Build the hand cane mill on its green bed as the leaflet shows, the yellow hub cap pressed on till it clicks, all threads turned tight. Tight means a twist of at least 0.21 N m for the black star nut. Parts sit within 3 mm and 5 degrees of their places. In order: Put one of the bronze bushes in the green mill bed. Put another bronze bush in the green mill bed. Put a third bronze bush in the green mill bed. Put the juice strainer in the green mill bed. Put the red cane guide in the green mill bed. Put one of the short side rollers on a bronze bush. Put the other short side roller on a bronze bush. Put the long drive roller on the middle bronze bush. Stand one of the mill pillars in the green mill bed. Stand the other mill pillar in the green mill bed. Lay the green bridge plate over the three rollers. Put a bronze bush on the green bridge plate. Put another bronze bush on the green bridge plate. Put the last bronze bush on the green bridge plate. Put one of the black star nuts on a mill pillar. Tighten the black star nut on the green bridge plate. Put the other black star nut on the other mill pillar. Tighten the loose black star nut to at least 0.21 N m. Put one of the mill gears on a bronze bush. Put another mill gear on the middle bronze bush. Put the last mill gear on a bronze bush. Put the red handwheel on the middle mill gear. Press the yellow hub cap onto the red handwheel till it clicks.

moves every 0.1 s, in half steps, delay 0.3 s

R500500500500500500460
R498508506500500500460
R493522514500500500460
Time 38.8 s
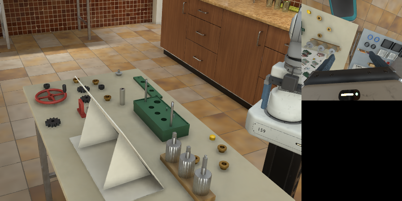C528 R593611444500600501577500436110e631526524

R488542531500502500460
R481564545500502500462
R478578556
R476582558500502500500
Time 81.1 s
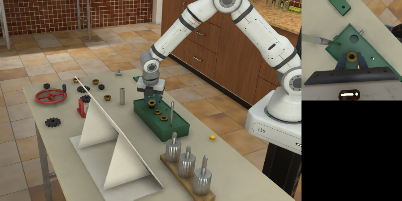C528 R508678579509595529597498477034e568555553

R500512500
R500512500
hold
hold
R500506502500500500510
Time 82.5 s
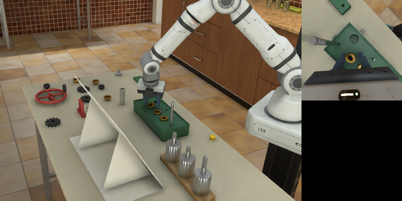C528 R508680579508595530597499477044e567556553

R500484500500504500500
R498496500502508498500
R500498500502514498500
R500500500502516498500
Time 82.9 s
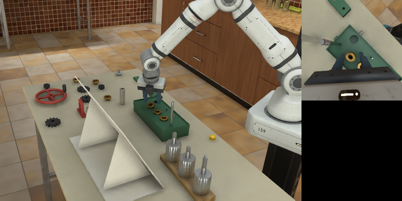C528 R508676579508595530597499477047e569554553

R500500500504516498500
R500500500504514498500
R500500500502514498500
R500500500502514498500
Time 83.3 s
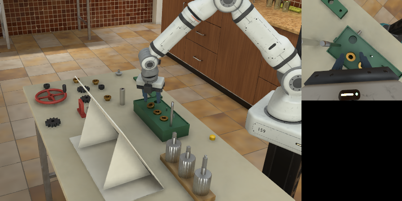C528 R508675579512595530595498468047e568555553

R500500500504516498500
R500500500504516498500
R498500500502514498500
R500500500502514498500
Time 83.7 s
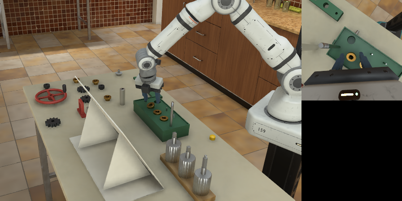C528 R508675579517594530591497458047e566557552

R500500500502516498500
R500500500502516498500
R500500500502514498500
R500500500504514498500
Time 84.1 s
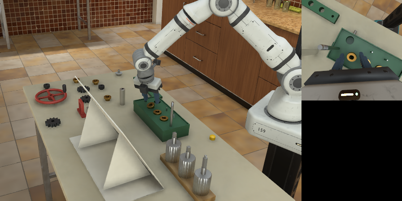C528 R508675579522593530586497448047e564559552

R500498498504514498500
R500500498502514496500
R500500500502516498500
R500500500502516498500
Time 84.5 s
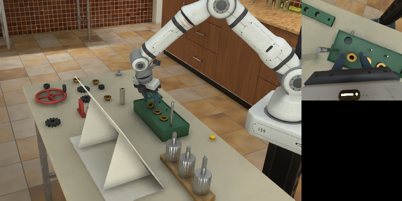C528 R508675579527592529579497439047e563561553

R500500500502514498500
R498500500504514498500
R500500500504516498500
R500500498502516498500
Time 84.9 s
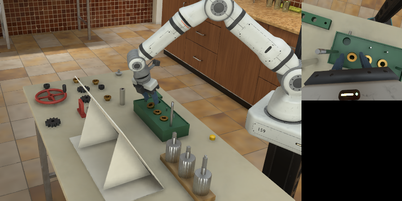C528 R508675579532591528572496430047e561563553

R500500500502514498500
R500500500502514498500
R500500500502516498500
R500500500504516498500
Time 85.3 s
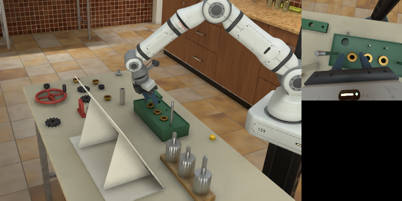C528 R508675579536590526563497423047e560565554

R500500498504514496500
R498498498502514498500
R500500498502516498500
R500500500502516498500
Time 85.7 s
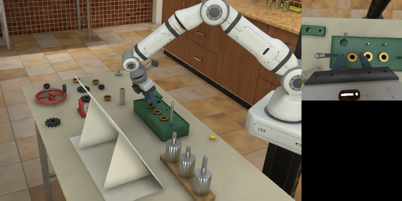C528 R508675579540588523554497416047e558567554

R500500500502514498500
R498500500502514498500
R500498498504514498500
R500500498504514498500
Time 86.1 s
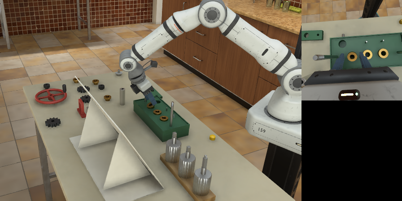C528 R508675578545587520545498411047e557570555

R500502498502512498500
R500510500500508498500
R500518500
R500522500
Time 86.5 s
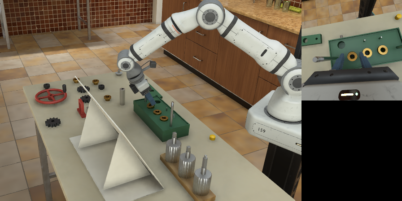C528 R507675578548586518535500406047e555572556

R500522500
R500514500
hold
hold
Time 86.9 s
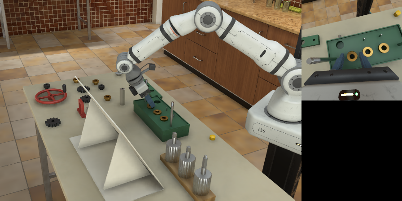C528 R507678578549586516532499405047e554574557

hold
R500500500
R500500500500500500460
R500500500500500500460
R500500500500500500460
R500500500500500500465
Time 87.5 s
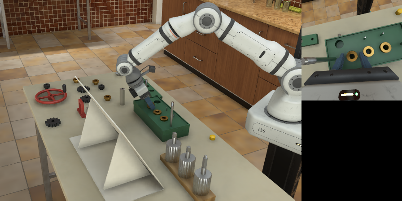C528 R507680578549586516532499405047e553575557

hold
hold
hold
hold
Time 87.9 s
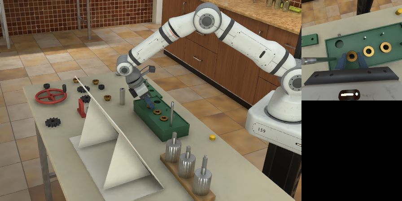C528 R507680578549586516532499405034e553575557

R500488500
R500478500
R500476500
R502482500500498502500
R500490500498494502500
R500494502496488504500
R500498502496486504500
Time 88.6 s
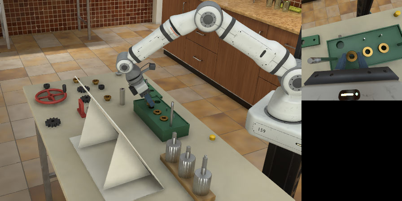C528 R507677578549586516532499405034e554574556

R500500500496488504500
R500500500494488504500
R500498502494486504500
R502498502496486504500
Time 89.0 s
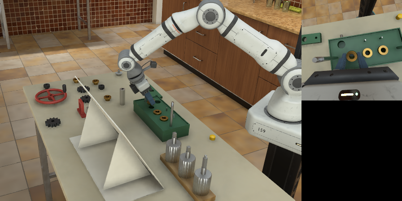C528 R507675578546587517539498408034e556571556

R500500500496488506500
R500498500494488506500
R500498502494486504500
R500498502496486504500
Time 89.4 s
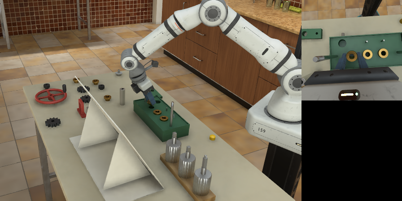C528 R508676579541589518547496412034e558568556

R500500500496488504500
R500498500496488504500
R502498500496486504500
R500500500494486504500
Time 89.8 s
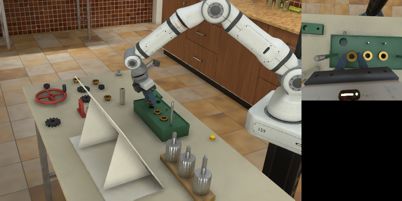C528 R508676579536591519556495417034e560565556

R500498500494488504500
R500498502496488504500
R500498500496486506500
R500500500494486506500
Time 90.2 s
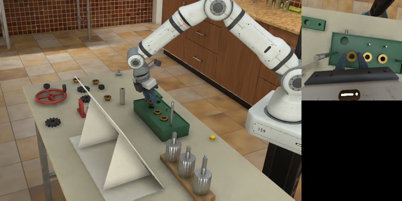C528 R508676579531593519564494423034e562563555

R502500500494488504500
R500498502496488504500
R500498500496486504500
R500498500496486504500
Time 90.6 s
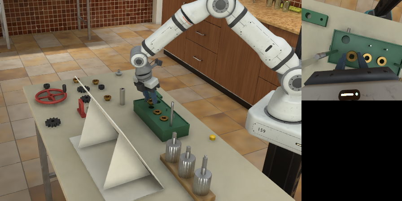C528 R508676579525595518571495430034e564560556

R502498500494488504500
R502498500494488504500
R500498500496486506500
R500498500496486506500
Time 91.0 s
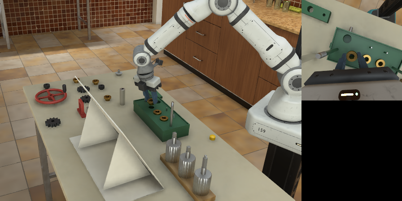C528 R508675579521596518578495437034e565558556

R500500500496488504500
R500498500494488504500
R500498500494486504500
R502498500496486504500
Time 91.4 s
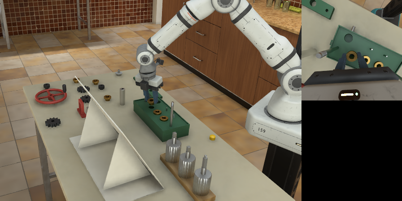C528 R508675579515598516584496446034e568556556

R500498500496488504500
R500498498496488504500
R502500500496490504500
hold
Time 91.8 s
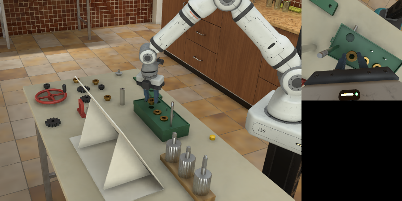C528 R508675579511598514589497454034e569554557

R500498500
hold
hold
R500508500
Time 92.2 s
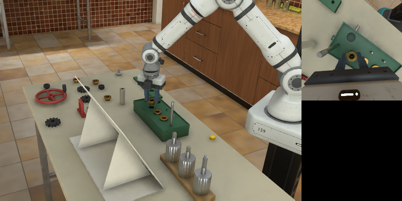C528 R508675579507599512592498460034e571553557

R498518500
R498520500
R500514500500498500500
R502510500
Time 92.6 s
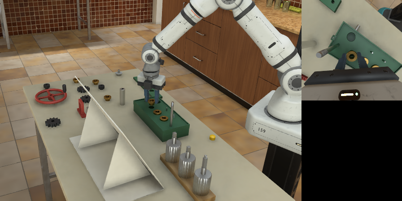C528 R508676579507599512592498460034e570553557

R500508500
hold
R500500500
hold
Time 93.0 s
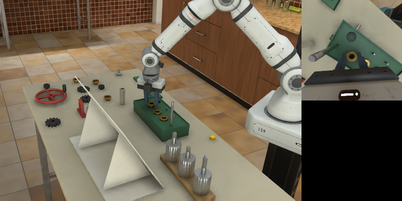C528 R508679579507599512592498461034e569555558

hold
R500504500
R500508500
R500512500
R500510500
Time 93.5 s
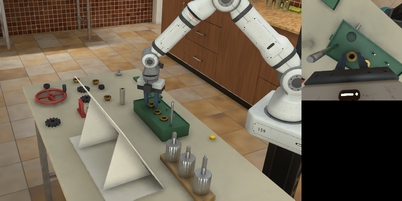C528 R508680579507599512592498461034e568556558

R500506500
hold
hold
R500500500500500500510
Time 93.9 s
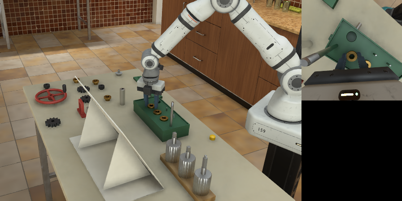C528 R508682579507599512592498461034e567557558

hold
hold
hold
hold
hold
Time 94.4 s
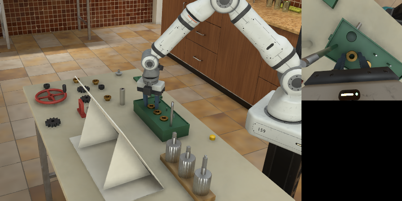C528 R508682578507599512592498461044e567557558

R500482500
R500460500
R500430500
R500406500
R500394502
